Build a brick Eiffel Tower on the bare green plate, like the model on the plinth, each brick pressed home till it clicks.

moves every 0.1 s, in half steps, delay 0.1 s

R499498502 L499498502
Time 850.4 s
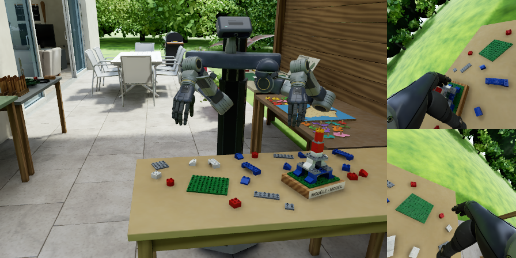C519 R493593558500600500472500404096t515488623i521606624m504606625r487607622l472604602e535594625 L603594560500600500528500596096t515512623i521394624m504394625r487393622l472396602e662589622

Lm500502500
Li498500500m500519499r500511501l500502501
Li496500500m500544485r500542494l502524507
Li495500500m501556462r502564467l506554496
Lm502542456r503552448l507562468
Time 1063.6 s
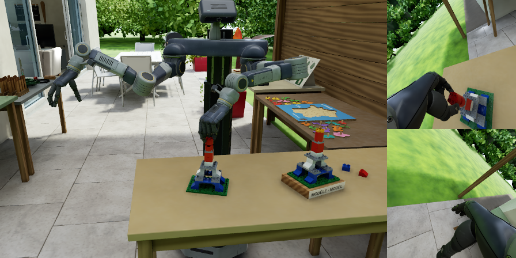C519 R361580575500600500435500424096t515488623i521606624m504606625r487607622l472604602e443563600 L514603523500600500583500556015t515474624i515433625m507455562r490457556l478459551e606542571

L502502505e500502500
L501504504e500502500
L501506503e497510497
Le497508497
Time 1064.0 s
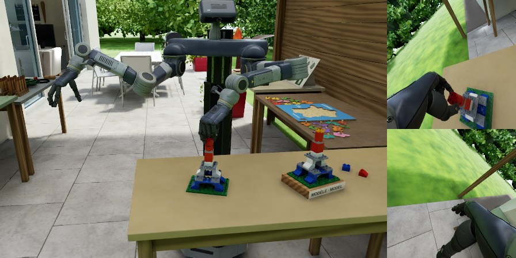C519 R361580575500600500435500424096t515488623i521606624m504606625r487607622l472604602e443564600 L514603523500600500583500556015t515474624i515433625m507455562r490457556l478459551e607542571

hold
hold
L501506503t503483495i502517495m500500501r500500501
L503508503t505470489i505529489l500500501
L503512503t506460482i507538482
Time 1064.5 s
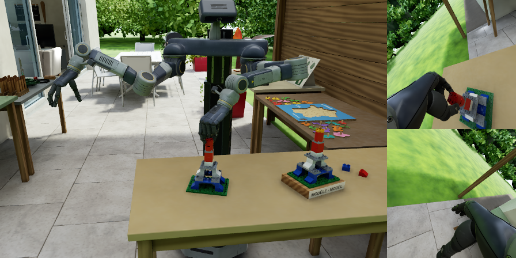C519 R361580575500600500435500424096t515488623i521606624m504606625r487607622l472604602e443563600 L514603523500600500583500556014t515473624i515433625m507455563r490457556l478459551e607542571

L505516504i508538481
L505520504i508539481r500500499l501500499
L505522504
L505524504m500500499
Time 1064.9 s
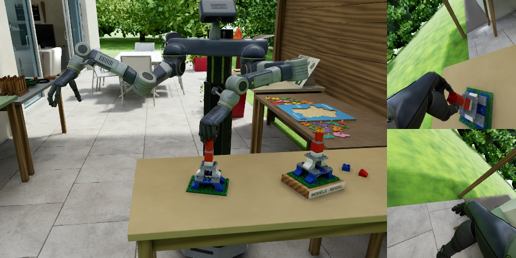C519 R361579576500600500435500424096t515488623i521606624m504606625r487607622l472604602e443563600 L514604523499600499583501556013t515472624i515433625m507455563r490457556l478459551e607543571

L503528503t505461482
hold
Lt505464484i507537483
L504520501t504468487i506533486
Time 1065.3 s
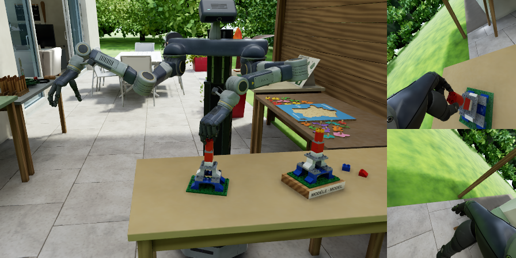C519 R361579576500600500435500424096t515488623i521606624m504606625r487607622l472604602e443563600 L514604523499600499583502556013t515472623i515433625m507455562r490457556l478459551e607544571

L503512503t503477492i504524492
L503508503t501492498i501508498
L503506503t499500500i500499500
L503502503t500501500i500498500
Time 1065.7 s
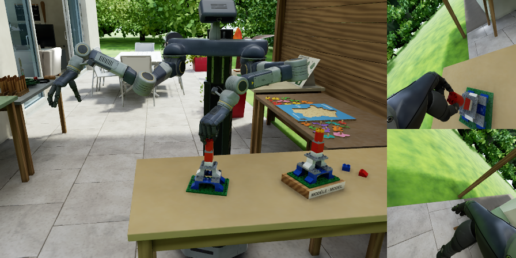C519 R361580575500600500435500424096t515488623i521606624m504606625r487607622l472604602e443564600 L514604523500600500583500556016t515474624i515432625m507455562r490457556l478459551e607543571

L501500503t500502500i500497500
L500496500t500503500i500497500
L500492500t500510500i500492500m500501505r500502504l500500503
L499492502i500494500m500501506r500501504l500501503
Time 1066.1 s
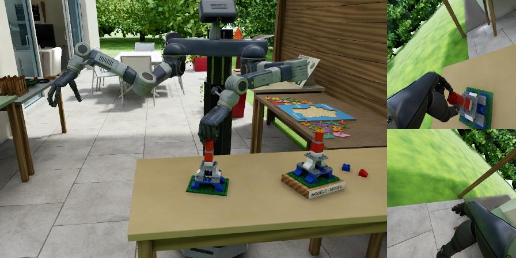C519 R361580575500600500435500424096t515488623i521606624m504606625r487607622l472604602e443563600 L514604523500600500583500556022t515478624i515427625m507456563r490458556l478459551e607543571

Lt500505500i500497500m500500506r500502507l501502506
Lm500500506l500501504
Lt500499501m500500506r500500504l500500503
Lr500500502l500500502
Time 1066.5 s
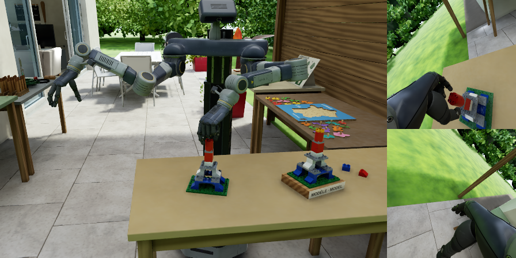C519 R361580575500600500435500424096t515488623i521606624m504606625r487607622l472604602e443563600 L514603523500600500583500556028t515483624i515424625m507456572r490459563l478460557e607543571

Lr500500502
hold
L504500501r500500502l500500501
hold
hold
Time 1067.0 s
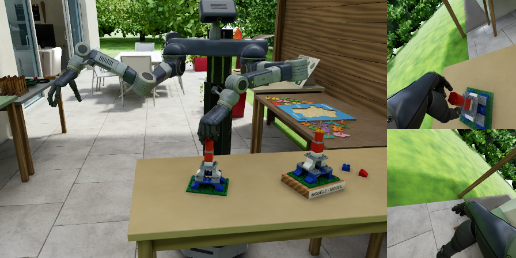C519 R361580575500600500435500424096t515488623i521606624m504606625r487607622l472604602e443563600 L515603523500600500583500556028t515483625i515424625m507456574r490459566l478460559e607543571

Ll501500501
hold
L501492503
L501476503e496486501
L501462503e497476503
L501456503
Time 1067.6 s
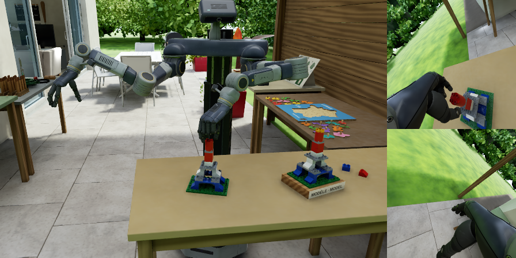C519 R361580575500600500435500424096t515488623i521606624m504606625r487607622l472604602e443564600 L515599523500600500583500556028t515483625i515424625m507456574r490459566l479460560e607540572

L501460503
L501470503
L500480500
hold
